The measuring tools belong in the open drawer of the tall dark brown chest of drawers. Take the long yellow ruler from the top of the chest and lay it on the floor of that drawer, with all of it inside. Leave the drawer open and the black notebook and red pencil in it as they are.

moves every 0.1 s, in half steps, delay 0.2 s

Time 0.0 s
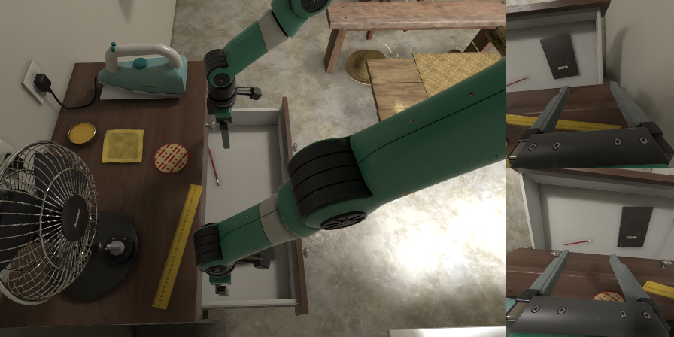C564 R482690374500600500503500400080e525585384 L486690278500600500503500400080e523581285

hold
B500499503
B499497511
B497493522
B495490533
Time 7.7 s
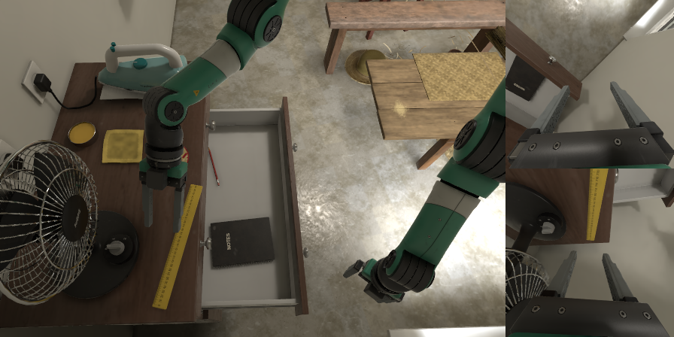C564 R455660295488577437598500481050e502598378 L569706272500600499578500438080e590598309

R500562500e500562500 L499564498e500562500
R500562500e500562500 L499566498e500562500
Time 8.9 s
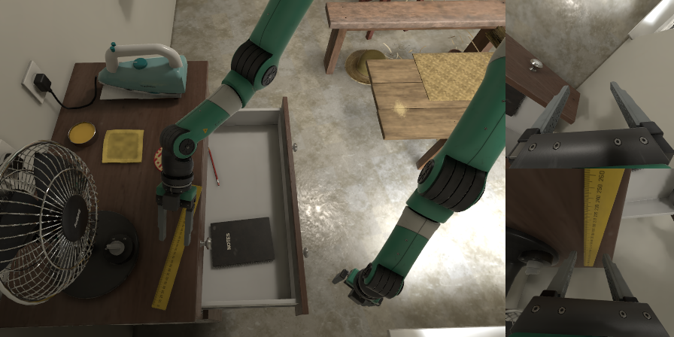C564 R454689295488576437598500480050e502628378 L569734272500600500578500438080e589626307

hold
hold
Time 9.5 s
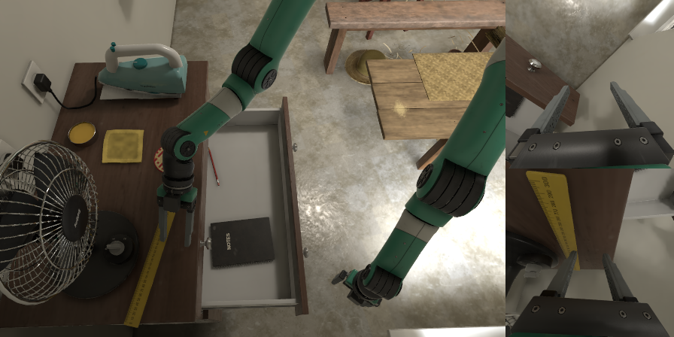C564 R454690295488576437598500480050e502631379 L569735272500600500578500438080e588626305

R459506533
R461506532500498500500
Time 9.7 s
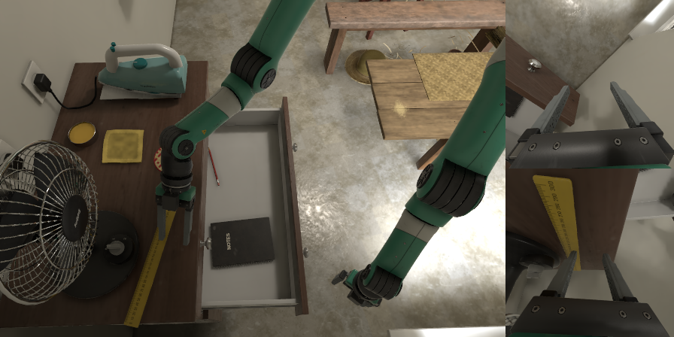C564 R453690296488576437598500481050e501631379 L569736272500600500578500438080e588626305

R467504526
R480502517
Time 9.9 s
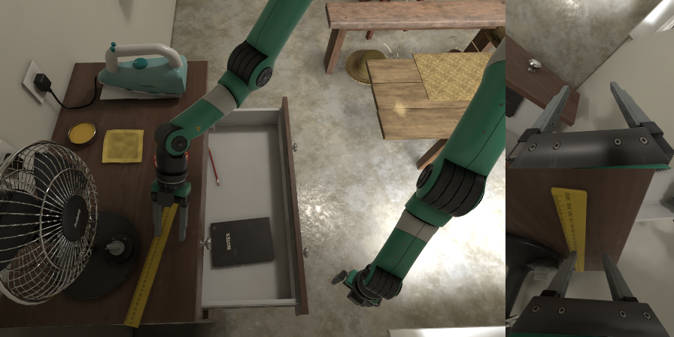C564 R450691299488576437598500481050e500630380 L569736272500600500578500438080e588626305

R489502509
hold
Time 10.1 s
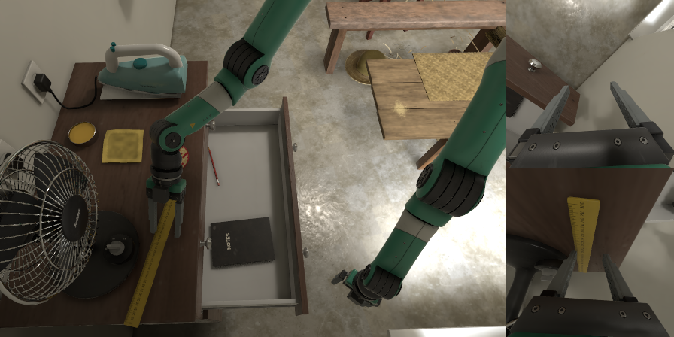C564 R447691301488576436598500482050e498630380 L569736272500600500578500438080e588626305

hold
hold
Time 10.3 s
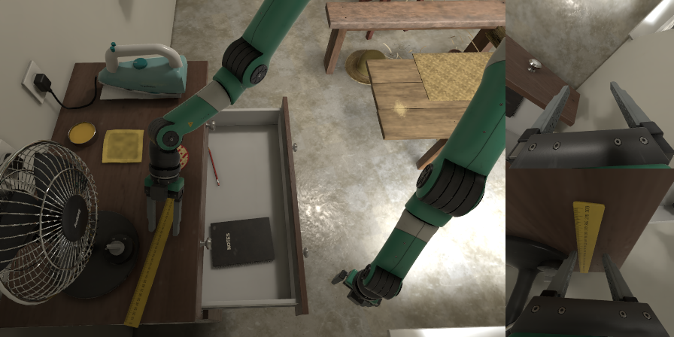C564 R446691302489576437598500482050e497629381 L569736272500600500578500438080e588626305

hold
R497502499
R494504499
R491504496501502502500
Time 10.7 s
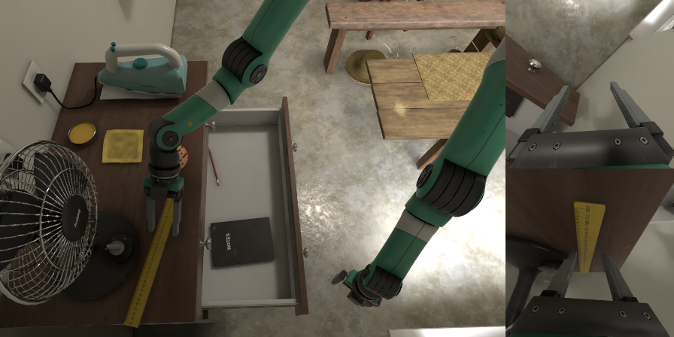C564 R446691302488576437598500482050e497629381 L569736272500600500578500438080e588626305

R488506496
R488506496
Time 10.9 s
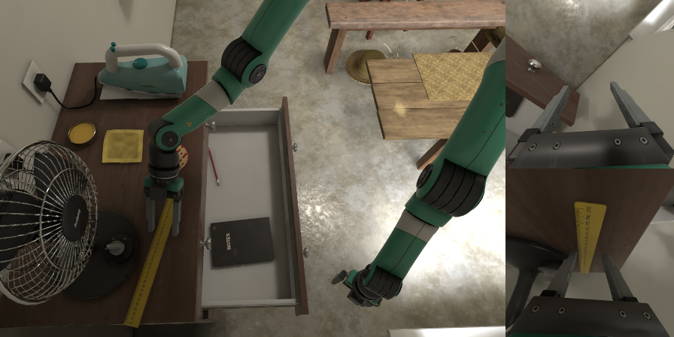C564 R446691302489576437598500482050e496629380 L569736272500600500578500438080e588626305

R491508496
R492508498
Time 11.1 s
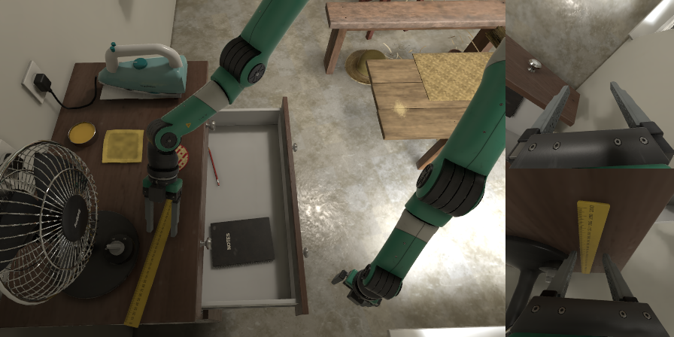C564 R445692301488577437598500481050e496628380 L569736272500600500578500438080e588626305

R494510499
R497510499
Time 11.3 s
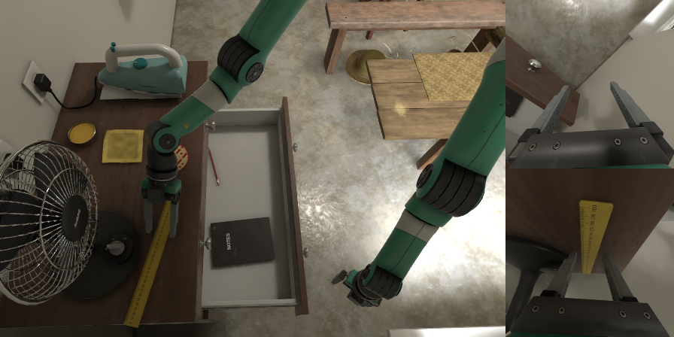C564 R444692301487577437598501481050e495626379 L569736272500600500578500438080e588626305

R499510498
R500510500
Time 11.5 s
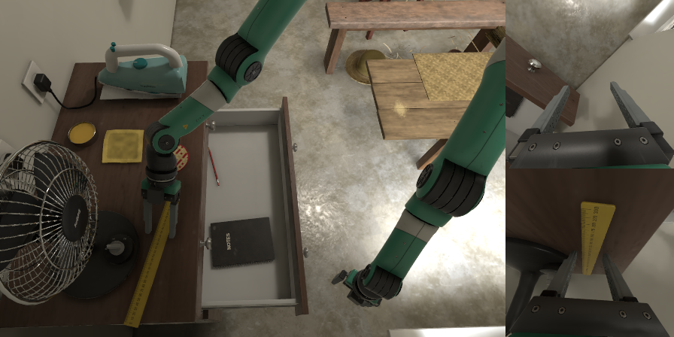C564 R444693301487577437598501481050e494625378 L569736272500600500578500438080e588626305

R500510500
R500500500
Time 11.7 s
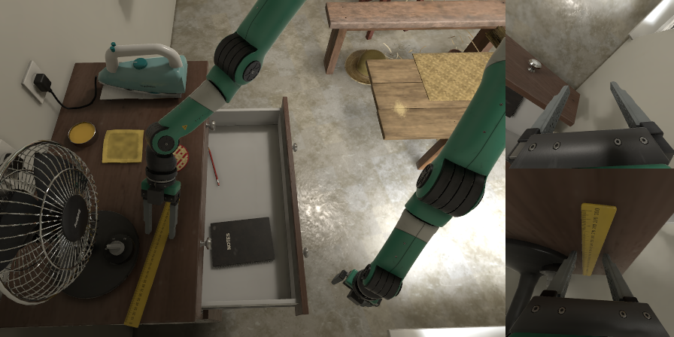C564 R444694301487577437598501481050e493624378 L569736272500600500578500438080e588626305

hold
hold
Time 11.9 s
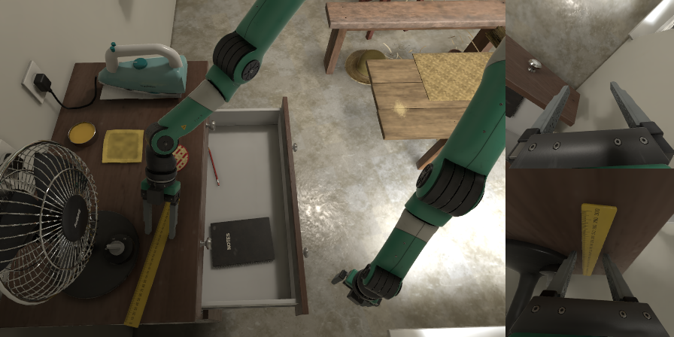C564 R444694301488576437598500481050e493623377 L569736272500600500578500438080e588626305

hold
hold
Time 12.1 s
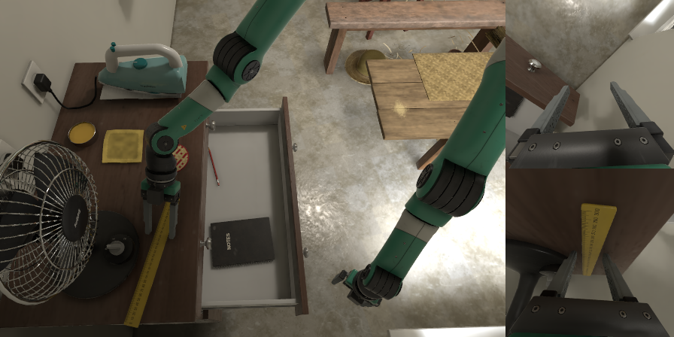C564 R444694301488577437598500481050e493623378 L569736272500600500578500438080e588626305

hold
R500500500500500500460
R500500500500500500460
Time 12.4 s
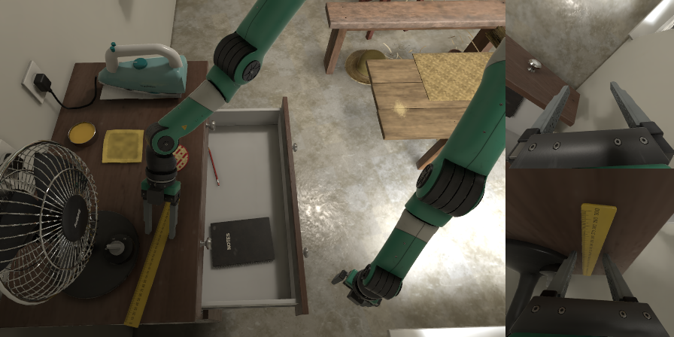C564 R444694301487577437598501481050e493623378 L569736272500600500578500438080e588626305

R500500500500500500460
R500500500500502500490
